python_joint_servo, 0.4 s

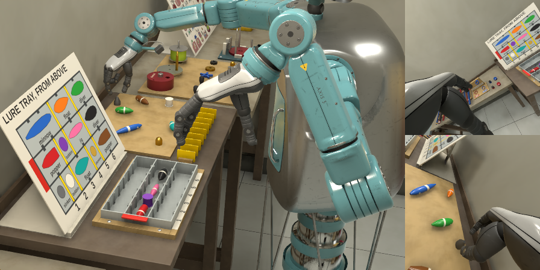R joints 80 61 -86 57 121 -46 -54, 590 -468 58, 3 2 -100, 84 54 3, 19, tips 15 23 124, 15 71 125, 7 43 74. L joints -6 77 77 119 95 -114 18, 309 475 389, 0 0 -100, -100 0 0, 96, tips 15 12 123, 21 -106 124, 4 -106 125. Torso joints 261. Base. Camera 352 1483 900, -2 -89 -45, -100 -1 5
right.servo_j([1.404, 1.069, -1.502, 0.996, 2.111, -0.808, -0.940])
right.gripper.move(0.019)
right.move_thumb(0.015, 0.023, 0.124)
right.move_index(0.015, 0.071, 0.125)
right.move_middle(0.007, 0.043, 0.074)
left.servo_j([-0.104, 1.350, 1.339, 2.068, 1.652, -1.994, 0.311])
left.gripper.move(0.096)
left.move_thumb(0.015, 0.012, 0.123)
left.move_index(0.021, -0.106, 0.124)
left.move_middle(0.004, -0.106, 0.125)
torso.move(0.261)
base.move(0.000, 0.000, 0.000)

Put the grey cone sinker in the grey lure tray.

right.servo_j([1.326, 1.028, -1.478, 0.940, 2.132, -0.763, -0.990])
right.gripper.move(0.015)
right.move_thumb(0.015, 0.025, 0.124)
right.move_index(0.015, 0.069, 0.125)
